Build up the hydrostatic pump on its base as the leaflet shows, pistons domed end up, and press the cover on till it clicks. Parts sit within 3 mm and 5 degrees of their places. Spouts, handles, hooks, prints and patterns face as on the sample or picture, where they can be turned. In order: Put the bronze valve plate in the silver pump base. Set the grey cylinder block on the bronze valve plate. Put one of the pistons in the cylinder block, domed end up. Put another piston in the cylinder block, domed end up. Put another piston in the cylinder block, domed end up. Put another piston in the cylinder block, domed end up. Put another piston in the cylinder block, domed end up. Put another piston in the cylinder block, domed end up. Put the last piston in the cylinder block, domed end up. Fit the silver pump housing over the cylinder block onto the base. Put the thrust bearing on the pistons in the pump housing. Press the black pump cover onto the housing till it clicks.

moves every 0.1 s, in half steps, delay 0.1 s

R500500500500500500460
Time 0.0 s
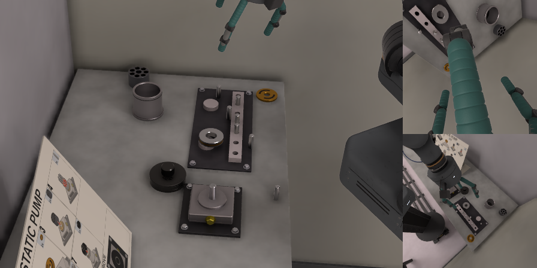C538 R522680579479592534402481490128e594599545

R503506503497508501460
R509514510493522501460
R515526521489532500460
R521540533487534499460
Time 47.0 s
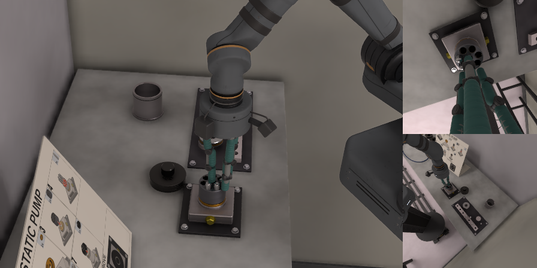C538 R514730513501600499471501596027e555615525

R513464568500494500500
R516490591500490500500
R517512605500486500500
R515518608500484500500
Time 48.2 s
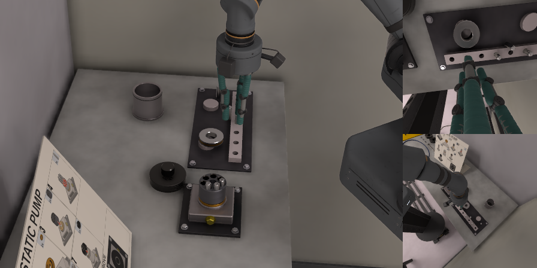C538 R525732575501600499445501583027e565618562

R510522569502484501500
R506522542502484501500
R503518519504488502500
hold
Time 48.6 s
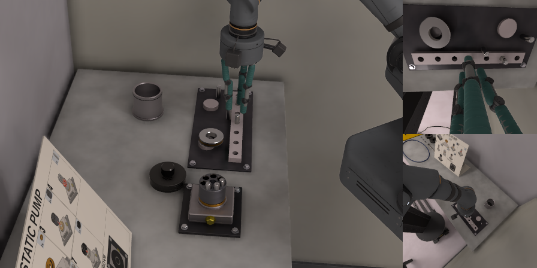C538 R527736588501600499436501577027e565621568

hold
hold
R500500500
R502504501
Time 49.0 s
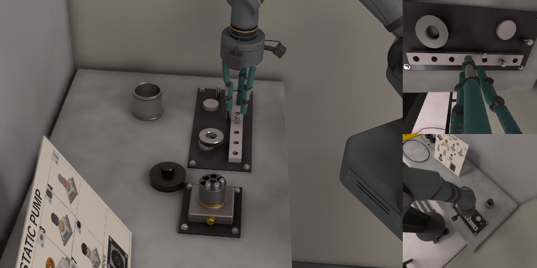C538 R527737588500600501434499575027e565622568

R503512499498500499500
R503522499
R502528501
R500528500
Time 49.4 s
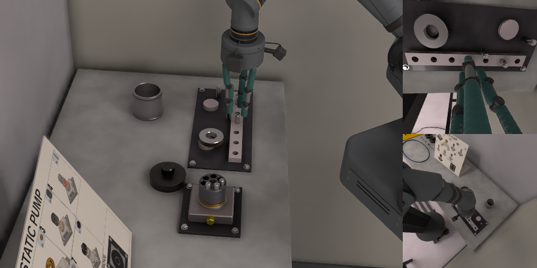C538 R528740588500600500434500575027e564623569

R500520500
R500512500
hold
hold
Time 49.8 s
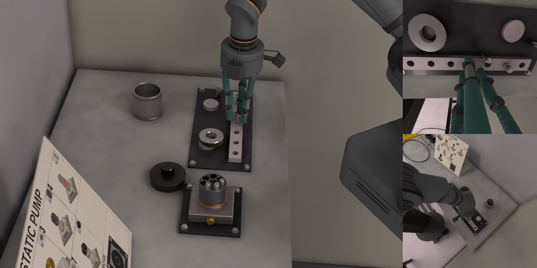C538 R528745588500600500434500575027e562626570

hold
R500500500500502500480
hold
R500500500500500500500
hold
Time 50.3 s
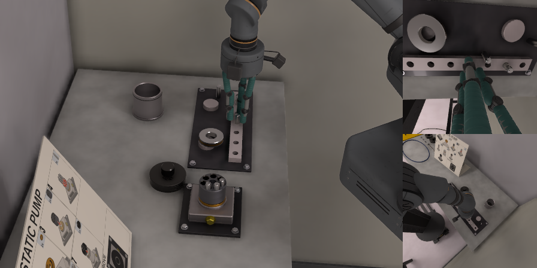C538 R528745588500600500435500576018e562626570

hold
hold
hold
hold
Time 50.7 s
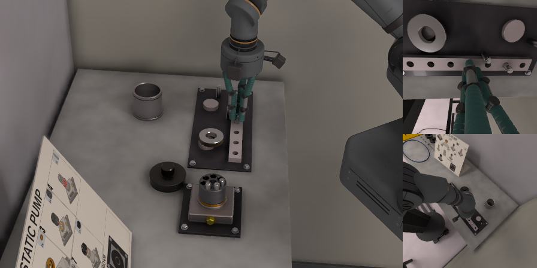C538 R528745588500600500435500576011e562626570

hold
hold
R500486500
R500472496
R496452474500498500500
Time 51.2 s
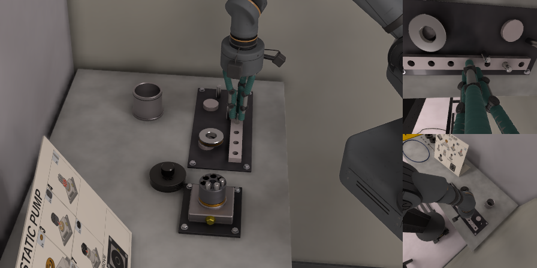C538 R528743588500600500435500576010e562625570

R490440450500494500500
R484444424500488500500
R484458404500484500500
R481466395499484497500
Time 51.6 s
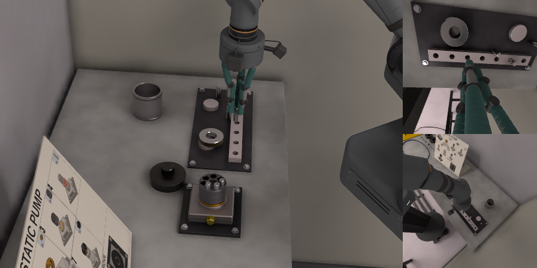C538 R525731576499600500430499572010e566617562

R481468395499482497500
R479470396498482499500
R480470396498484499500
R481468395498484499500
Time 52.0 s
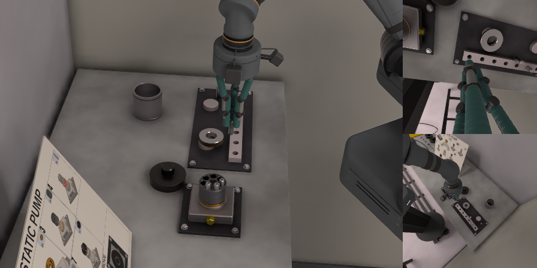C538 R521724553500600501422499562010e565612549

R479470394498482499500
R479470396498482499500
R480474398500482500500
R481490410500482500500
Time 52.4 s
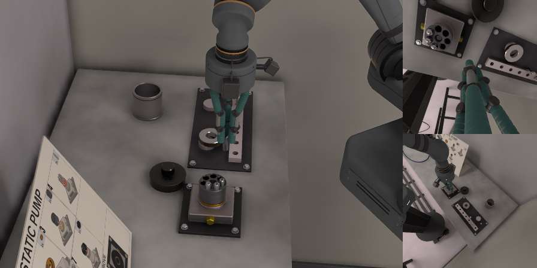C538 R516718531500600500414500551010e564609537

R487510427498482499500
R490522457497484501500
R495526481497484501500
R502518496
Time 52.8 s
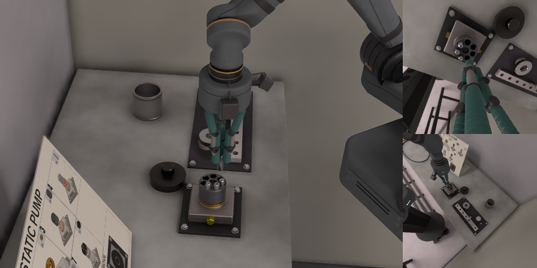C538 R513720517500600500408500540010e560610529

hold
hold
hold
R500506500502500501500
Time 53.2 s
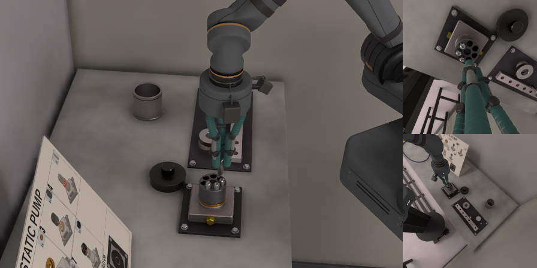C538 R514721517500600500407500537010e559611528

R501514498
R501518498
R500518500
R500518500
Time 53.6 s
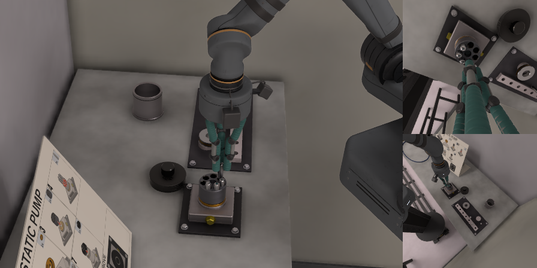C538 R514724517500600501407500537010e558612528

R500520500
R500524500
R500524500
R500520500
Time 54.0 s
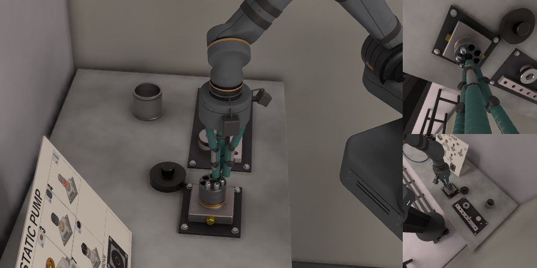C538 R514729517500600500407500538010e556614527

R500512500
hold
hold
hold
R499500502501500498515
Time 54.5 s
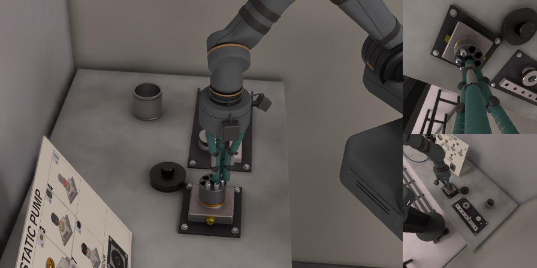C538 R514731517500600500407500537010e554615527

hold
hold
hold
R501500498
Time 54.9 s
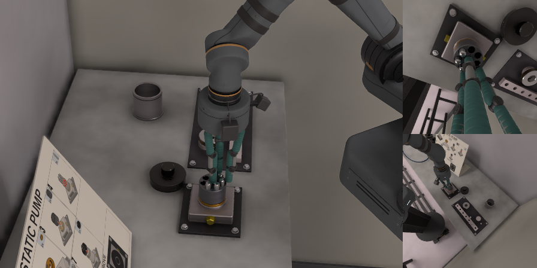C538 R514731517501600501407500537026e554615527

hold
R500494500
R499480502
R502466516
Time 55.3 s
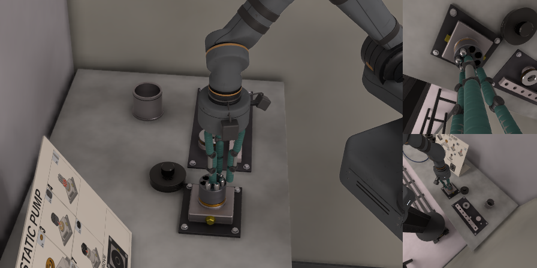C538 R514730517501600501407500538026e554615527

R506454544500504500500
R508466573500512500500
R509492597500518500500
R510512610500522500500
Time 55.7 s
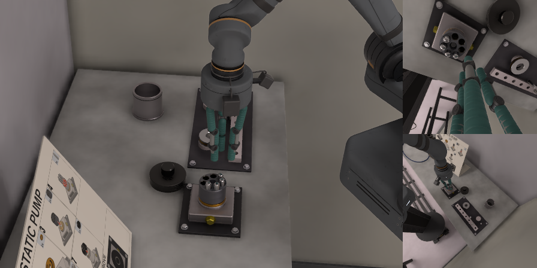C538 R515723528500600501410500543026e559611532

R511518613500524500500
R512518611500524500500
R512518611502522501500
R512520611502522501500e513522562
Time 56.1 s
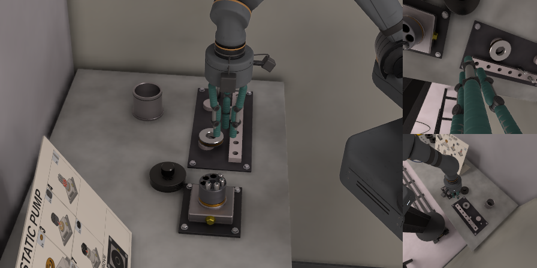C538 R518727552501600500418501558026e561613545

R511520613502522501500e511524563
R511518613502522501500
R510518610502522501500
R510520606502522501500
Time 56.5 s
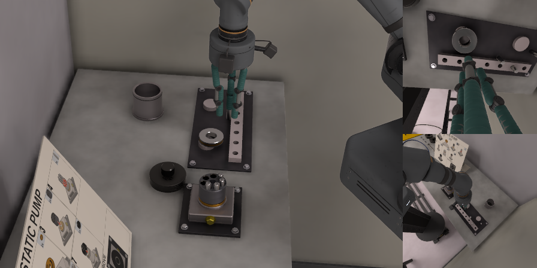C538 R521731577500600500429500570026e562618559

R509522597501524503500
R508524575501524503500
R505524545502522501500
R500518520502516501500
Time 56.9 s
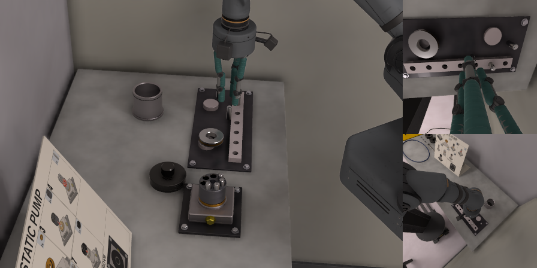C538 R523736595500600500442500582026e562624571

R498508504502508501500
R500500500
hold
hold
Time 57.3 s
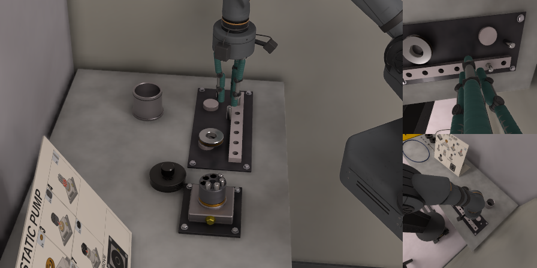C538 R523737597500600501447499585026e562625573

R501510498
R501518498
R501526498498502499500
R500528500
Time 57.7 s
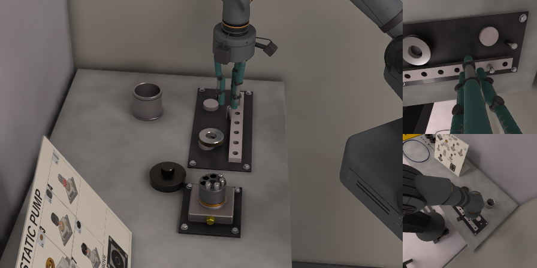C538 R523740596500600500447499585026e561626573

R500524500500500500500
R500516500
hold
R500502500
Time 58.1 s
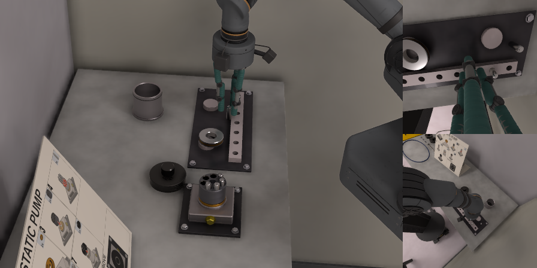C538 R523745596500600500447500585026e560629574

hold
R500500500500500500481
hold
hold
hold
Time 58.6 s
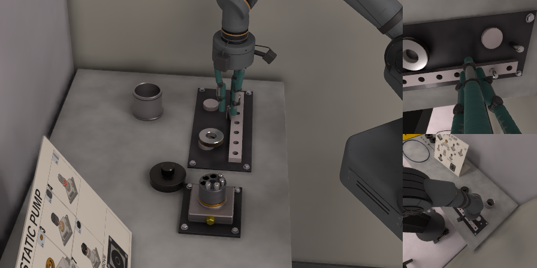C538 R523745596500600500447500585018e560629574

hold
hold
hold
hold
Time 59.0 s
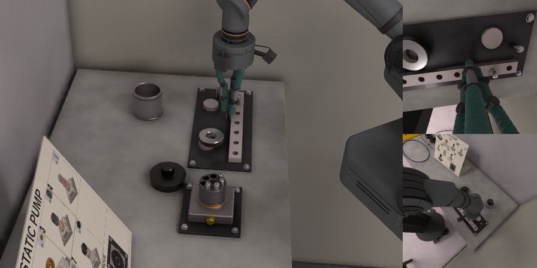C538 R523745596500600500447500585011e560629574

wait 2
R500490500
R499474497
R498454484
R496442464501504498500
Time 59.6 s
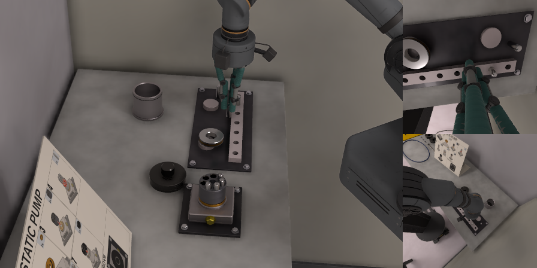C538 R523741596500600500447500585010e561626572

R490446435501510498500
R487458412499516497500
R484470402498518499500
R483474400498518499500
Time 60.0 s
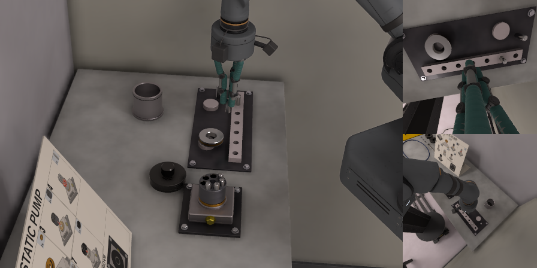C538 R521731584500600501453499588010e562619564

R485476401498518499500
R486476399498518499500
R484478398498518499500
R483476400500518500500
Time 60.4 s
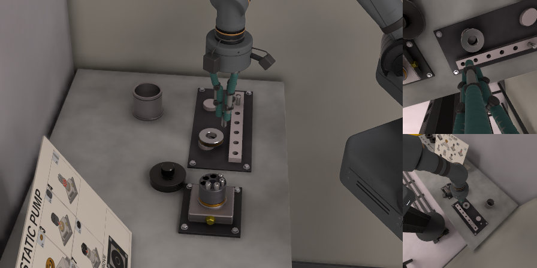C538 R517725559500600500467500594010e562613549

R483476400500518500500
R484476398498518499500
R483478400498518499500
R484480402498518499500
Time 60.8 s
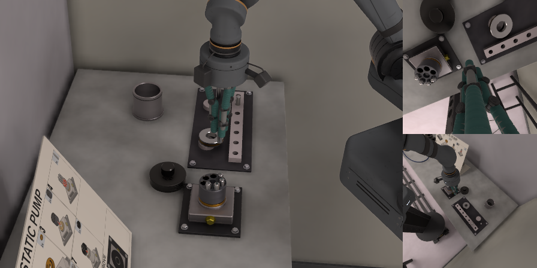C538 R514720540500600501479499598010e561611540

R486492414500518500500
R489506428500518500500
R493518456497518501500
R495522481497518501500
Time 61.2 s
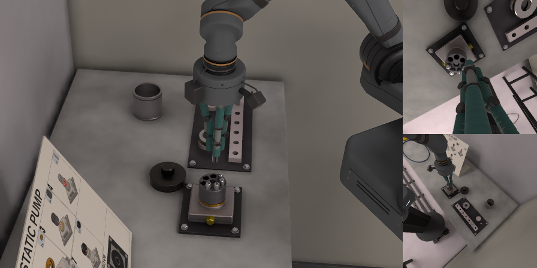C538 R511719522501600501492499600010e558610530

R499514497
R500504500500504500500
hold
R500500500
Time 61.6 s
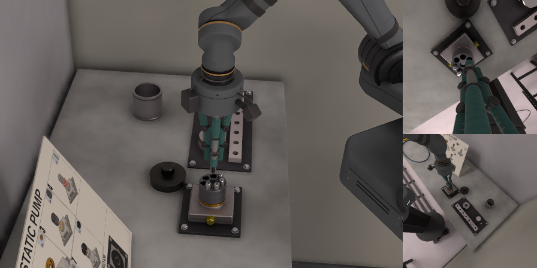C538 R510722519500600500501500600010e556611528

hold
R501508503499500502500
R501514503497500501500
R502516501497500501500
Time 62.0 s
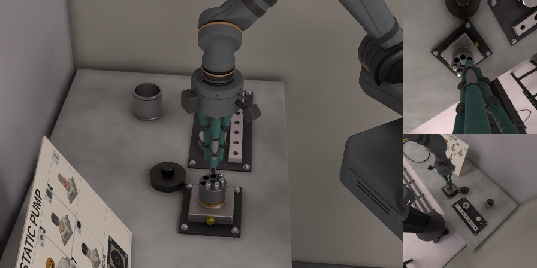C538 R510722519500600500501500600010e556612528

R500516500
R500518500
R500520500
R500522500
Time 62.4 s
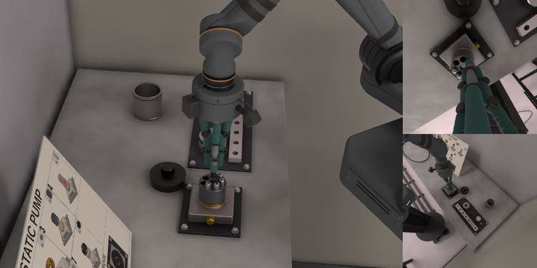C538 R510726519500600499501501600010e554613528

R500524500
R500520500
R500512500
hold
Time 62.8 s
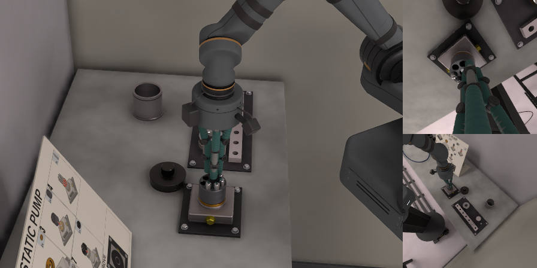C538 R510731519500600499501501600010e552615528

hold
R500500500
hold
R500500500500500500516
hold
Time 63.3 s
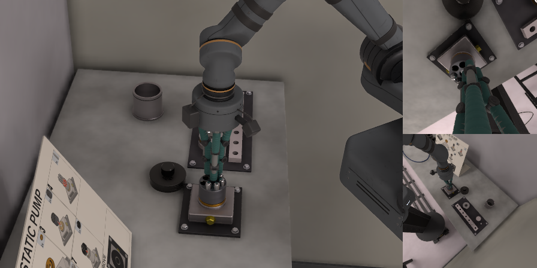C538 R510731519500600499501501600010e552615528

hold
hold
hold
hold
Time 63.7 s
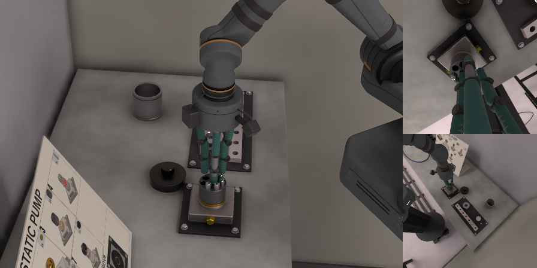C538 R510731519500600499501501600027e552615528

R500498500
R500488500
R502474505
R505460528500496500500
R511458557500494500500
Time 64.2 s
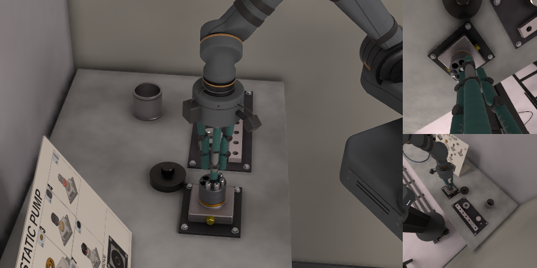C538 R511726521499600499500501600027e555613530

R518476586500492500500
R521502604500490500500
R522514609501488498500
R522516609501486498500
